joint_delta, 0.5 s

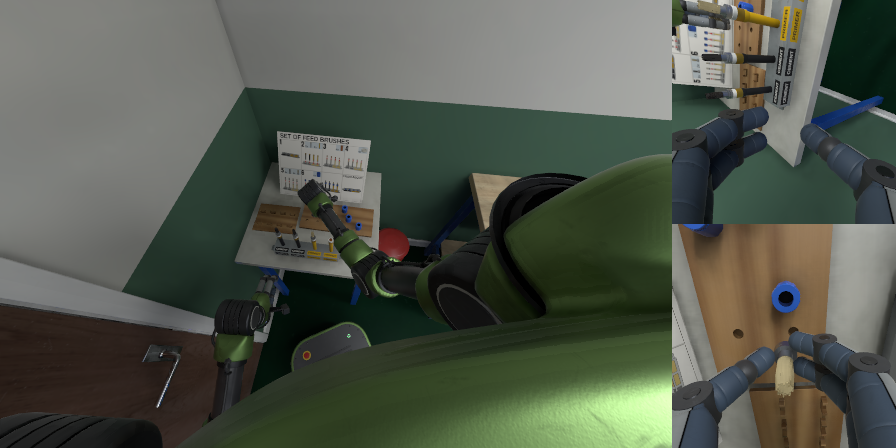R joints -11 17 76 -27 -62 -135, 632 -164 91, 2 0 -100, -88 48 -2, 12, tips 0 -16 145, 12 12 147, -12 14 147. L joints -25 -31 137 0 -98 -1, 350 93 193, 67 -33 -66, -60 29 -75, 26, tips 0 22 145, 12 -21 147, -12 -21 147. Torso joints 785. Base. Head -22 60. Camera 95 -25 924, 46 -19 -87, -38 -92 0

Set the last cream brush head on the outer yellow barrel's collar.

R463342824489326479497t500502499i500499499m500498499 L501501499500499500501t500500500i500500500m500500500 B500500500 E501499
